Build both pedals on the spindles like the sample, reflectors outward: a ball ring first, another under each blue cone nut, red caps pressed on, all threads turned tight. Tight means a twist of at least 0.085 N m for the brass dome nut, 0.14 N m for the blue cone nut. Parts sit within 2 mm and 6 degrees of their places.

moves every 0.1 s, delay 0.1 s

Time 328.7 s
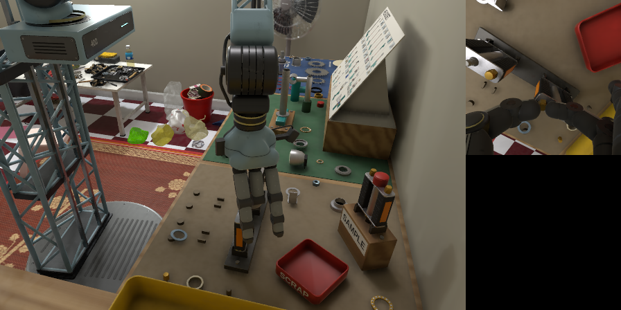C533 R506617395500600500527500404005t500484658i530600675m500513660r470601674e497473482

R500501500500454500500t500499500m500502500e485476476
R500501500500454500500t500498500m500502500
R501500500500454500500t500497500m500503500
R501501501500454500500t500498500i500508495r500507495
R501501501500453500500t500499500i500515490r500514491e487485483
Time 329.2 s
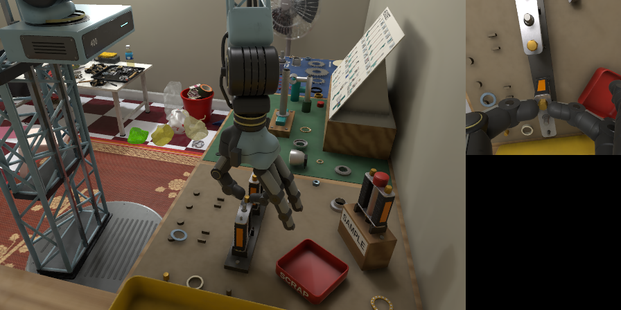C533 R506618395500600500593500464011t500481658i530601674m500516660r470603673e490463471

R499501500500453500500i500516490r500516489
R499501500500452500500t500503500i500518487m500498500r500516488e486487482
R500500501500451500500t500505500m500495500
R500501501500451500500t500505500m500495500
R500500500500465500500t500504500m500495500
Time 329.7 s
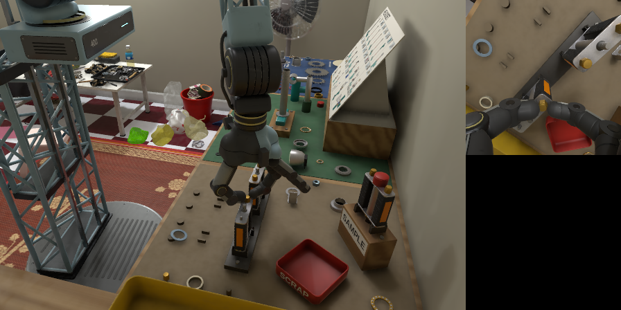C533 R506618396500600500587500550007t500484658i530623658m500514660r470624658e483456461

R499501500500484500500t500500499m500498499e496496495
Rt500501498i500498501m500496497r500498502
Rt500503497i500494505m500493495r500493506
R500501500500502500500t500504497i500493506m500493496
R500501500500516500500t500505497i500492506m500492496r500492506
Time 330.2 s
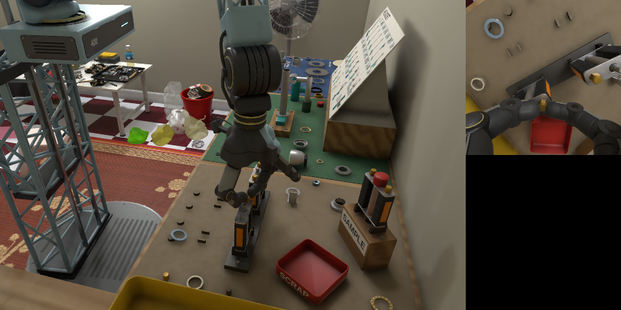C533 R506618396500600500573500568006t500484658i530621660m500513660r470621660e480454457

R500501500500535500500i500492506r500492506
R500502500500547500500i500492506r500492506e514511521
R500502500500549500500i500492505r500492505
R500501499500549500500i500492505r500492505e515513522
R500501499500548500500i500492505r500492505
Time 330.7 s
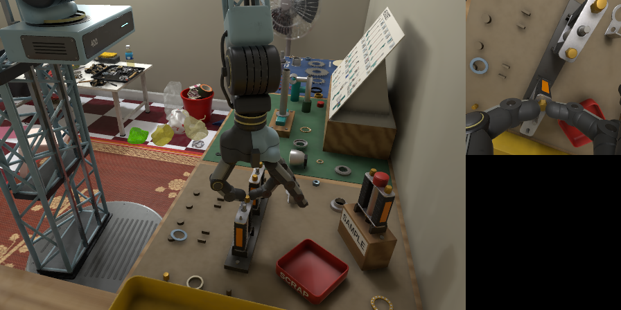C533 R506618396500600500600500505006t500484658i530609669m500513660r470609669e485458464

R500501500500547500500i500492505r500492505
R499501499500546500500i500492504r500493504e511513519
R499501499500545500500
R500501500500545500500
R499501499500545500500i500496501e510513516
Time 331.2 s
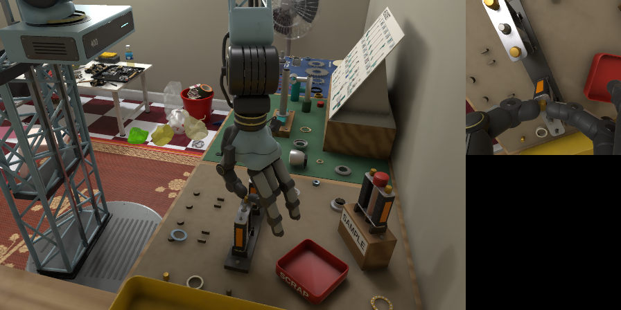C533 R506618395500600500575500434006t500484658i530598675m500513660r470600675e492466474

R499501499500545500500
R499502500500542500500t500504498i500498501m500494497r500499500
R500502500500515500500t500502499i500501500m500497499e503504506
R499501500500480500500t500499500i500503499m500501500r500501500e494490491
R499501500500459500500i500502499r500501500e484476476
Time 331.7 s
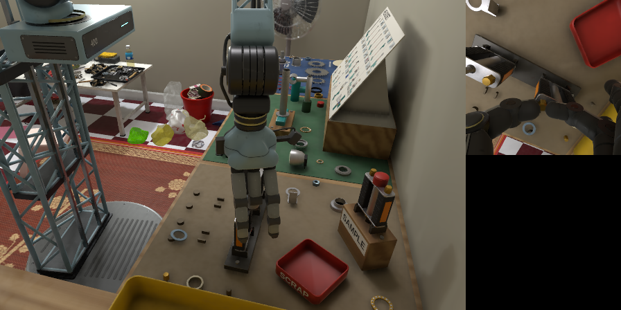C533 R506618395500600500523500403006t500484658i530596676m500513660r470598675e496471480

R500501499500454500500t500498500
R501501500500453500500t500498500m500502500
R501501501500453500500t500497500m500502500e487485483
R500500501500452500500t500498500m500502500
R499501500500452500500t500499500i500512494m500502500r500511493
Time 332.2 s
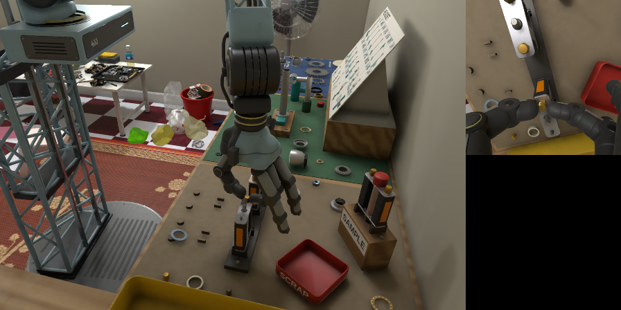C533 R506618395500600500588500453011t500481658i530597675m500515660r470599675e488462469

R500501500500451500500i500517490r500514491e486486481
R500501501500450500500t500501500i500525483m500499500r500524483
R500501501500449500500t500505500m500496500e485488480
R500501500500448500500m500495500
R500501500500456500500t500505500m500495500
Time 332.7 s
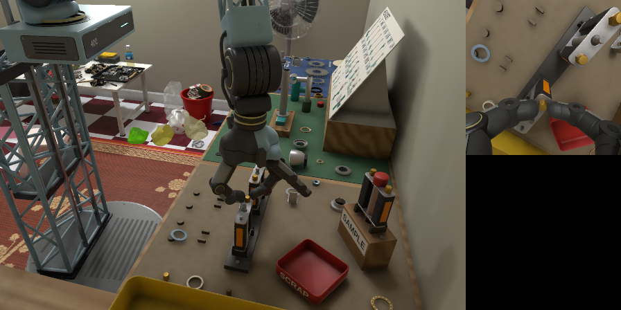C533 R506618396500600500594500533010t500482658i530620660m500515660r470621660e481455458

R500500500500477500500t500499500m500499500
R500501501500503500500t500501499i500499501m500496498r500499501
R500502500501529500500t500502498i500494505m500495496r500495504e511506515
R500502500501546500500i500493506m500496497r500494505
R500501500500552500500t500504498i500492506m500494497r500493506
